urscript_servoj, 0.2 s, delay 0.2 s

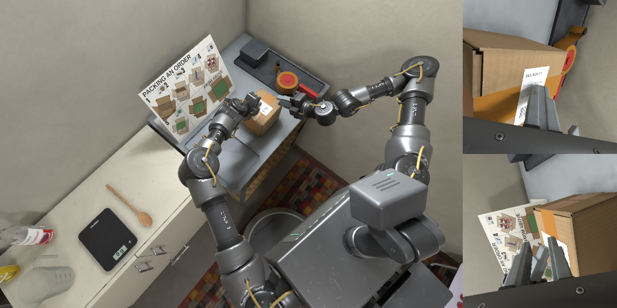R joints 95 65 -119 135 -3 -57 10, 552 -289 177, 88 18 -44, -43 -8 -90, 23. L joints 95 -8 -117 64 -15 15 9, 615 -221 145, 14 -75 -64, 12 -63 77, 0. Torso joints 782. Base. Camera 218 216 1036, 30 -20 -93, -62 -79 -2
servoj([1.6504, 1.1363, -2.0856, 2.3614, -0.0542, -0.9876, 0.1803]) # right
rq_move(202) # right
servoj([1.6613, -0.1381, -2.0387, 1.1103, -0.2623, 0.2603, 0.1631]) # left
rq_move(255) # left
set_torso([0.782])
set_base([0.000, 0.000, 0.0000])

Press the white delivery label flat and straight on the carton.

servoj([1.9472, 1.1758, -2.1112, 2.2357, -0.5089, -0.6779, 0.5303]) # right
rq_move(139) # right
servoj([1.6457, -0.1344, -2.0380, 1.1482, -0.2618, 0.2161, 0.1588]) # left
set_base([0.000, 0.000, -0.0006])
